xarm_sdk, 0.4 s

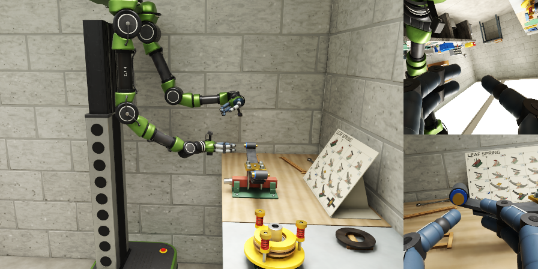R 558 -74 1001, 100 -5 2, -5 -100 0, 23, tips 0 -21 146, 12 19 147, -12 20 146. L 528 -18 1173, -43 -86 -28, 81 -50 30, 25, tips 0 22 145, 12 -20 147, -12 -21 146. Base. Camera 492 -1665 1435, -6 97 -23, 100 6 1
right.set_servo_cartesian([557.7, -74.3, 1000.6, -0.8, -88.9, 177.8])
right.set_gripper_position(158)
right.move_thumb(0.0, -20.8, 145.8)
right.move_index(11.5, 19.5, 146.6)
right.move_middle(-11.5, 19.8, 146.1)
left.set_servo_cartesian([527.6, -17.5, 1173.4, 132.3, 65.7, 12.9])
left.set_gripper_position(169)
left.move_thumb(0.0, 21.6, 145.1)
left.move_index(11.5, -20.4, 146.7)
left.move_middle(-11.5, -20.8, 146.4)
base.move(0.0, 0.0, 0.0)

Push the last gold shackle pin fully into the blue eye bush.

right.set_servo_cartesian([543.9, -73.9, 1012.6, -0.9, -88.9, 177.9])
right.set_gripper_position(365)
right.move_thumb(0.0, -36.6, 145.8)
right.move_index(11.5, 35.2, 146.6)
right.move_middle(-11.5, 35.4, 147.0)
left.set_servo_cartesian([526.9, -17.7, 1173.6, 132.3, 65.6, 12.9])
left.set_gripper_position(170)
left.move_thumb(0.0, 21.7, 145.0)
left.move_index(11.5, -20.3, 146.8)
left.move_middle(-11.5, -21.2, 145.9)
base.move(-0.2, 0.1, 0.0)
